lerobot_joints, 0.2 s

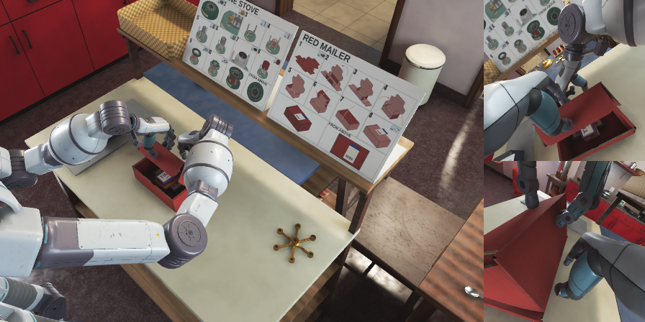R joints 62 24 -59 70 86 -69 -56, 715 -19 72, -10 1 -100, 5 100 1, 31, tips 21 23 153, 22 93 155, 9 55 93. L joints 35 13 -35 117 2 -97 37, 620 12 188, 2 1 -100, -100 1 -2, 35, tips 21 -31 153, 30 -87 155, 6 -86 154. Torso joints 547. Base. Camera 84 -883 1302, 47 45 -76, 69 -73 0
{"right_j1.pos": 62.3, "right_j2.pos": 24.0, "right_j3.pos": -59.0, "right_j4.pos": 69.9, "right_j5.pos": 86.3, "right_j6.pos": -69.3, "right_j7.pos": -55.6, "right_grip.pos": 26, "right_thumb_x.pos": 21.5, "right_thumb_y.pos": 22.7, "right_thumb_z.pos": 153.3, "right_index_x.pos": 21.8, "right_index_y.pos": 93.2, "right_index_z.pos": 154.8, "right_middle_x.pos": 8.7, "right_middle_y.pos": 54.8, "right_middle_z.pos": 92.6, "left_j1.pos": 35.0, "left_j2.pos": 13.2, "left_j3.pos": -35.3, "left_j4.pos": 116.5, "left_j5.pos": 1.8, "left_j6.pos": -97.0, "left_j7.pos": 36.8, "left_grip.pos": 30, "left_thumb_x.pos": 21.5, "left_thumb_y.pos": -30.8, "left_thumb_z.pos": 153.2, "left_index_x.pos": 30.0, "left_index_y.pos": -86.7, "left_index_z.pos": 154.9, "left_middle_x.pos": 5.7, "left_middle_y.pos": -86.4, "left_middle_z.pos": 154.3, "t1.pos": 546.8, "forward.pos": 0.0, "left.pos": 0.0, "turn_left.pos": 0.0}

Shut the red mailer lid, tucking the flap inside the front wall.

{"right_j1.pos": 62.6, "right_j2.pos": 24.1, "right_j3.pos": -59.0, "right_j4.pos": 70.1, "right_j5.pos": 86.2, "right_j6.pos": -69.3, "right_j7.pos": -55.4, "right_grip.pos": 26, "right_thumb_x.pos": 21.2, "right_thumb_y.pos": 22.8, "right_thumb_z.pos": 153.3, "right_index_x.pos": 22.1, "right_index_y.pos": 92.8, "right_index_z.pos": 155.0, "right_middle_x.pos": 8.6, "right_middle_y.pos": 54.8, "right_middle_z.pos": 92.7, "left_j1.pos": 29.0, "left_j2.pos": 14.8, "left_j3.pos": -36.6, "left_j4.pos": 119.0, "left_j5.pos": -5.7, "left_j6.pos": -88.1, "left_j7.pos": 38.4, "left_grip.pos": 28, "left_thumb_x.pos": 21.2, "left_thumb_y.pos": -30.3, "left_thumb_z.pos": 152.8, "left_index_x.pos": 29.9, "left_index_y.pos": -84.4, "left_index_z.pos": 154.9, "left_middle_x.pos": 5.8, "left_middle_y.pos": -85.8, "left_middle_z.pos": 153.6, "t1.pos": 545.7, "forward.pos": -0.2, "left.pos": 0.0, "turn_left.pos": 0.0}
